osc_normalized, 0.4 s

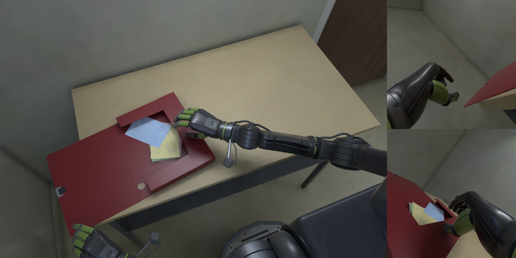R 520 204 69, 48 53 -70, 47 52 71, 40, tips 15 19 124, 21 74 125, 4 74 125, -12 75 122, -28 77 109. L 320 582 66, 67 64 -37, -35 -17 -92, 17, tips 15 -24 125, 16 -69 125, 6 -43 74, -10 -40 66, -22 -39 59. Base. Camera 48 313 904, 48 -15 -86, -35 -94 -4

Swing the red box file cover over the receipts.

[0.000, -0.002, -0.025, 0.000, 0.000, 0.000, 0.17, 0.000, 0.000, 0.000, 0.000, 0.000, 0.000, 0.000, 0.000, 0.000, 0.000, 0.000, 0.000, 0.000, 0.000, 0.000, -0.072, 0.097, -0.262, 0.023, -0.038, 0.071, 0.62, 0.000, 0.000, 0.000, 0.000, 0.000, 0.000, 0.000, 0.000, 0.000, 0.000, 0.000, 0.000, 0.000, 0.000, 0.000, 0.000, 0.000, 0.000]
